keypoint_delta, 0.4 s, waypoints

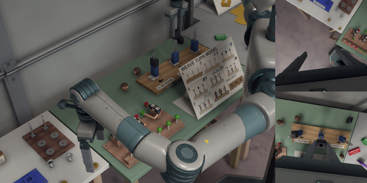R 154 1125 1797, 0 100 0, 73 0 68, 42. L -186 977 843, 0 100 0, 17 0 99, 128. Base. Camera 1357, -3 65 76, 100 5 0

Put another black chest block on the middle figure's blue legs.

R499533499506499505493499493 L500500500 B500500500
